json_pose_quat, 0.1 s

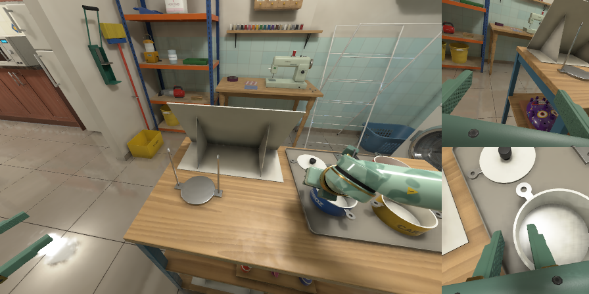R 588 -179 56, 59 -7 -81, -12 -99 0, 32. L 222 503 76, 99 -15 -7, -15 -99 -2, 110. Base. Head 18 38. Camera 211 26 446, 75 24 -62, 30 -95 0
{"right": {"position": [0.588, -0.179, 0.056], "rotation": [0.019, 0.949, -0.056, 0.311], "gripper": 0.032}, "left": {"position": [0.222, 0.503, 0.076], "rotation": [0.045, 0.730, -0.062, 0.680], "gripper": 0.110}, "base": [0.000, 0.000, 0.000], "head": [0.306, 0.668]}

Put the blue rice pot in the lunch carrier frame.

{"right": {"position": [0.590, -0.179, 0.042], "rotation": [0.018, 0.949, -0.056, 0.311]}}
